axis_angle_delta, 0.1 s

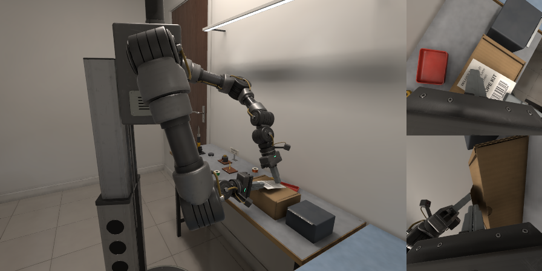R 459 -5 104, 92 37 -15, -14 -6 -99, 0. L 547 26 105, 28 -32 -91, -75 -66 0, 0. Base. Camera 129 -795 543, 10 96 -26, 99 -10 1

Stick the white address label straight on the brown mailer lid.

right position: -0.1 0.1 -0.1; rotation: -0.46 0.88 0.06 1.3; gripper: 0.0
left position: 0.0 0.1 -0.8; rotation: -0.49 -0.84 0.21 0.2
